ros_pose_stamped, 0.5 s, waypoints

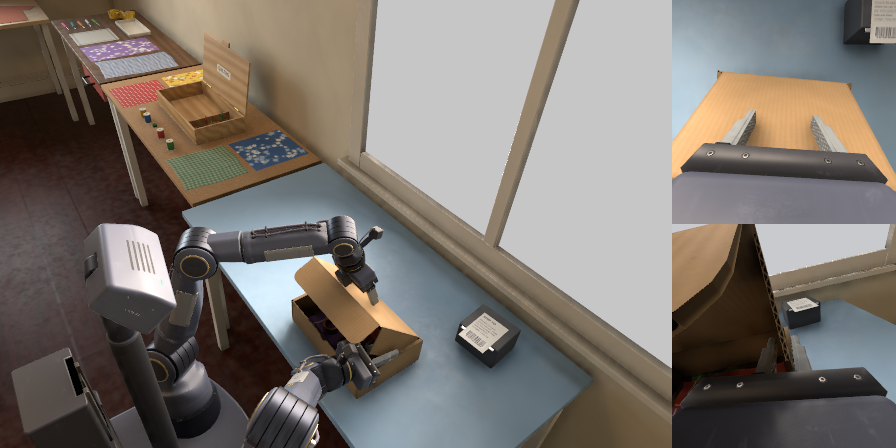R 493 -133 108, 99 -7 -14, -9 -99 -11, 20. L 510 4 186, 34 0 -94, 0 -100 0, 80. Base. Camera -51 -619 1070, 47 62 -63, 81 -58 3
right_pose: {position: {x: 0.4925, y: -0.1334, z: 0.1075}, orientation: {x: -0.751, y: 0.068, z: -0.657, w: 0.011}}
right_gripper: {position: 0.0198}
left_pose: {position: {x: 0.5104, y: 0.0037, z: 0.1859}, orientation: {x: 0.985, y: 0.002, z: 0.173, w: 0.001}}
left_gripper: {position: 0.0798}
base: {forward: 0.0000, left: 0.0000, turn_left: 0.000}

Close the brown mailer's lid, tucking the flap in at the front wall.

right_pose: {position: {x: 0.3996, y: -0.1420, z: 0.1234}, orientation: {x: -0.759, y: 0.067, z: -0.648, w: 0.002}}
left_pose: {position: {x: 0.5090, y: 0.0040, z: 0.1847}, orientation: {x: 0.985, y: 0.002, z: 0.173, w: 0.001}}
base: {forward: -0.0001, left: 0.0000, turn_left: 0.000}
